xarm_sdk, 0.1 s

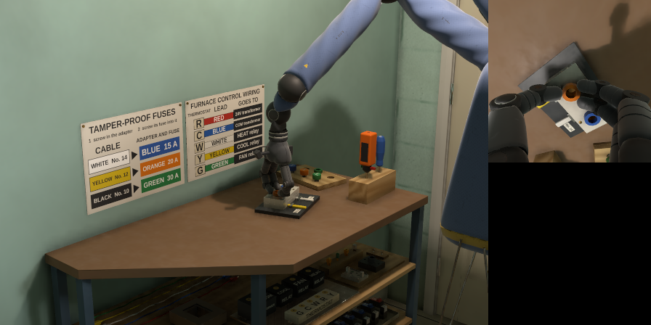R 732 153 54, 0 0 -100, 94 -34 0, 23, tips 0 -23 159, 15 21 161, -15 23 160. Camera -669 1781 808, 66 -69 -29, -73 -69 -1
arm.set_servo_cartesian([731.6, 152.6, 53.7, 179.8, -0.2, 69.9])
arm.set_gripper_position(126)
arm.move_thumb(0.0, -23.1, 159.2)
arm.move_index(15.2, 20.7, 160.9)
arm.move_middle(-15.2, 23.5, 160.2)

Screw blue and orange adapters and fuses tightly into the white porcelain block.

arm.set_servo_cartesian([731.0, 153.0, 52.4, 179.9, -0.2, 63.7])
arm.set_gripper_position(36)
arm.move_thumb(0.0, -15.8, 154.6)
arm.move_index(15.2, 13.6, 156.8)
arm.move_middle(-15.2, 14.3, 157.2)
